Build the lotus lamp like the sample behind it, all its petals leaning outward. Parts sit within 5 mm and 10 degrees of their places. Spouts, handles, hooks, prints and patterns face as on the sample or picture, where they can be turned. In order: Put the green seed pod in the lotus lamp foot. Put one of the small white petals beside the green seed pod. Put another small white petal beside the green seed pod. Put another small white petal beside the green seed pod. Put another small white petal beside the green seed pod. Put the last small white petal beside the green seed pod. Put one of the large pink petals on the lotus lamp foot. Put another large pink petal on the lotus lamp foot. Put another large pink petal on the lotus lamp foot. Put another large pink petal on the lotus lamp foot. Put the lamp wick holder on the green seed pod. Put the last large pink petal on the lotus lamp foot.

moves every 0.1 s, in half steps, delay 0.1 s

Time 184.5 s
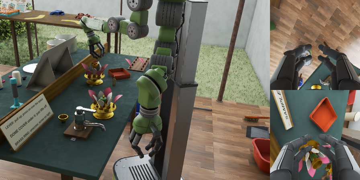C526 R452661715541590484586456472017t518484646i518517646m482517647r482484647e483592673 L522648432500600500404500471016t518516646i518484646m482484647r482516646e538598506

R568516596500494492500
R572518592500494492500
R574520588500496490500
R576524586500496490500
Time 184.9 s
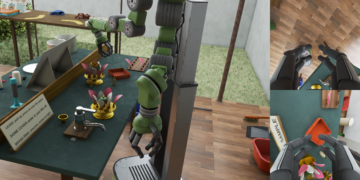C526 R466664734547587484584451476017t518484646i518517646m482517647r482484647e484592684 L522648432500600500404500471016t518516646i518484646m482484647r482516646e538598506

R578528582500496490500
R580532578500494490500
R582538568502496490500
R583544556502496492500
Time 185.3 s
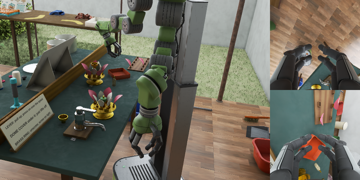C526 R483670750553583484580444479017t518484646i518517646m482517647r482484647e486593697 L522648432500600500404500471016t518516646i518484646m482484647r482516646e538598506

R575548536502496494500
R564546515
R546538501
R532528495
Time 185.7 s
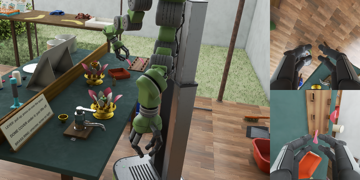C526 R499679758557581485578441481017t518484646i518517646m482517647r482484647e490597702 L522648432500600500404500471016t518516646i518484646m482484647r482516646e538598506

R520518496
R514514496500500500500
R508506498
hold
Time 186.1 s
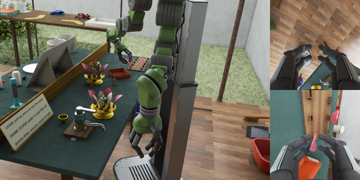C526 R504683757557581486578441480017t518484646i518517646m482517647r482484647e493600701 L522648432500600500404500471016t518516646i518484646m482484647r482516646e538598506

hold
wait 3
R500500498
hold
hold
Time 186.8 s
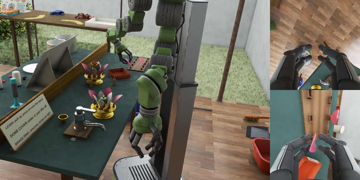C526 R504684757557581486578441480017t518484646i518517646m482517647r482484647e493601701 L522648432500600500404500471016t518516646i518484646m482484647r482516646e538598506

hold
Rt500504500i500495500m500495500r500505500
R504500500e502508494
Rt500504500m500495500r500505500e504512492
Rt500504500i500495500m500495500r500505500
